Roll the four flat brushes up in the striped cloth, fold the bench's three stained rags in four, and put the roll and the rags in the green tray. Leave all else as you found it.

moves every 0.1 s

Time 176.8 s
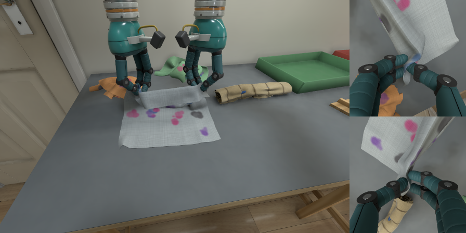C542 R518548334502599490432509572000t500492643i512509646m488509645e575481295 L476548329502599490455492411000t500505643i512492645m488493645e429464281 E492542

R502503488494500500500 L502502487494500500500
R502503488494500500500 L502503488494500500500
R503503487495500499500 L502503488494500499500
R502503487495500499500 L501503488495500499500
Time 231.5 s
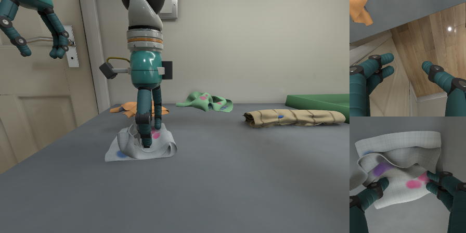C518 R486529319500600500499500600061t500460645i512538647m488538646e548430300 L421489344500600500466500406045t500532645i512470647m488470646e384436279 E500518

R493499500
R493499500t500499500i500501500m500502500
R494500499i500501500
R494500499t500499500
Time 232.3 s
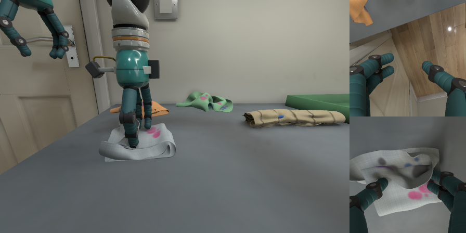C518 R481528319500600500499500600064t500459645i512540647m488540646e542431300 L421489344500600500466500406045t500532645i512470647m488470646e384436279 E500518

R494500499
R494500500i500501500
hold
hold
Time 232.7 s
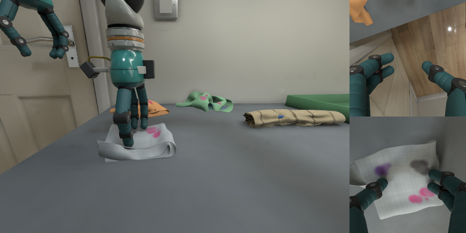C518 R479528318500600500499500600065t500458645i512541647m488540646e541431300 L421489344500600500466500406045t500532645i512470647m488470646e384436279 E500518

hold
hold
R499493499
R499487499
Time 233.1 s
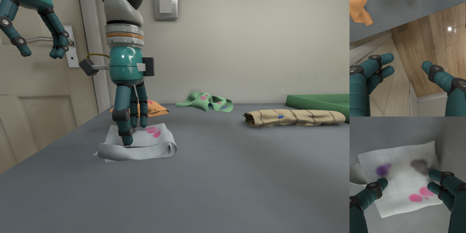C518 R478526318500600500499500600065t500458645i512541647m488540646e541431300 L421489344500600500466500406045t500532645i512470647m488470646e384436279 E500518

R499484499
R499484499
R497484499
R496483498e498489494
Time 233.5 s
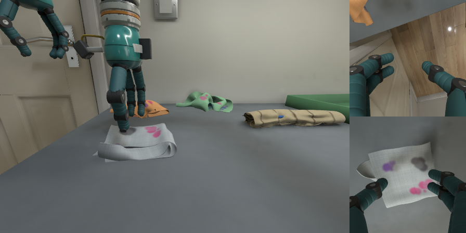C518 R478519318500600500499500600065t500458645i512541647m488540646e542428298 L421489344500600500466500406045t500532645i512470647m488470646e384436279 E500518

R496483497
R496483497
R496484497
R496483498
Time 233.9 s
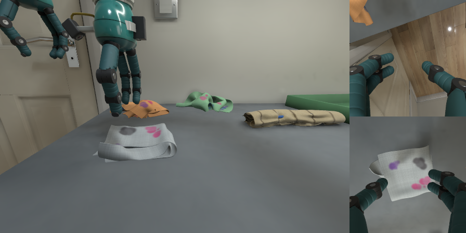C518 R476512316500600500499500600065t500458645i512541647m488540646e542423296 L421489344500600500466500406045t500532645i512470647m488470646e384436279 E500518

R496483498
R496484497
R498490498
hold
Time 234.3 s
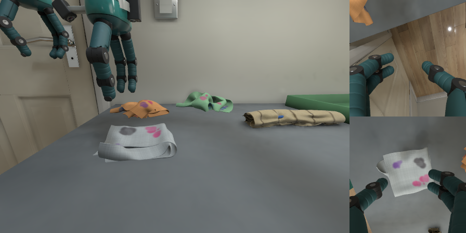C518 R475506316500600500499500600065t500458645i512541647m488540646e542421295 L421489344500600500466500406045t500532645i512470647m488470646e384436279 E500518

hold
hold
R500500509500493500500t500501500i500499500m500499500
R500498519500486500500t500507500i500495500m500495500
R501498523500483500500t500503500i500497500m500496500e499511506
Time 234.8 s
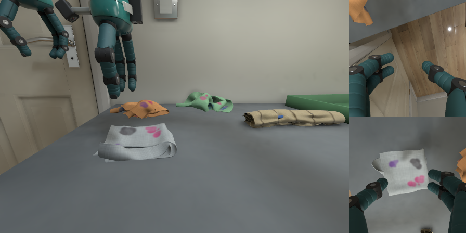C518 R475506320500600500489500599063t500460645i512540647m488540646e542424296 L421489344500600500466500406045t500532645i512470647m488470646e384436279 E500518

R501498523500483500500t500506500i500495500m500495500e498510505
R500498522500483500500t500514498i500489499m500489499
R500498522500483500500t500504500i500497500m500498500
R500499522501483500500t500497500i500501500m500501500
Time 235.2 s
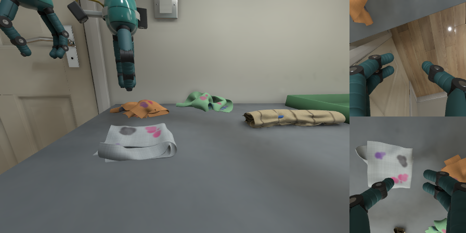C518 R475505330500600499464501593044t500471644i512532646m488531646e541429299 L421489344500600500466500406045t500532645i512470647m488470646e384436279 E500518

R500498522501483500500t500492501m500505501
R500497523500483500500
R500497523500482500500
R500498522501482500500
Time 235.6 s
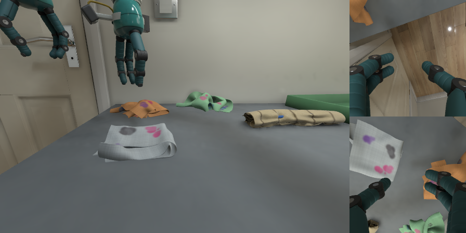C518 R475504339500600499441500580056t500463645i512536646m488536647e538435301 L421489344500600500466500406045t500532645i512470647m488470646e384436279 E500518

R500498523501483500500
R500498523500483500500e485511499
R500498523500483500500
R500498522501483500500
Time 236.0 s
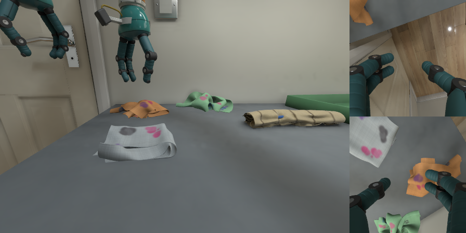C518 R475503349499600499422500562056t500463645i512536646m488536647e532441301 L421489344500600500466500406045t500532645i512470647m488470646e384436279 E500518

R500498520501484499500
R500499513501490499500
hold
hold
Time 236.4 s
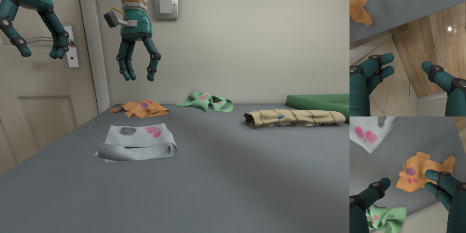C518 R476503355500600500413500550056t500463645i512536646m488536647e526446300 L421489344500600500466500406045t500532645i512470647m488470646e384436279 E500518

R500499500500500500500
hold
hold
hold
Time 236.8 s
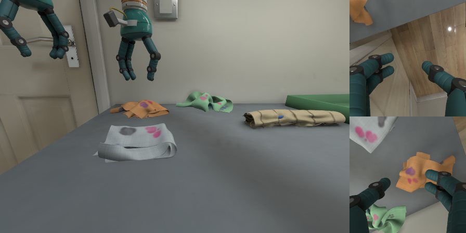C518 R475503355500600500413500550056t500463645i512536646m488536647e526446300 L421489344500600500466500406045t500532645i512470647m488470646e384436279 E500518

hold
R508501500500502500500t500502500i500498500m500498500 L509504503501497500500t500495500i500505500m500505500
R515501499500503500500t500509499i500493499m500493499 L519507506502494500500
R518500499500503501500t500503500i500498500m500497500 L523508507502494500500t500495500i500505500
